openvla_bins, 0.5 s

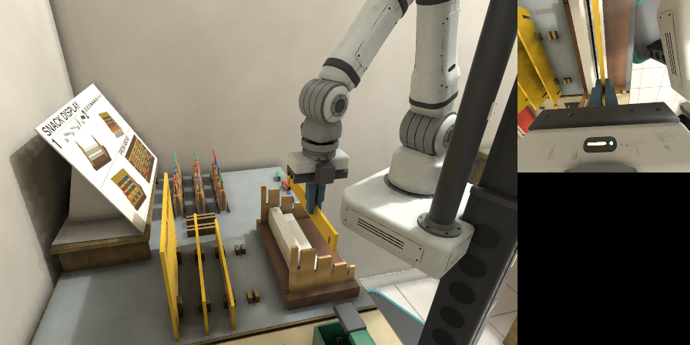R 115 72 669, 0 89 45, 97 -10 21, 5. Base. Camera 537, 0 -89 -45

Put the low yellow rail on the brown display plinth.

159 154 153 128 128 128 0 128 128 128
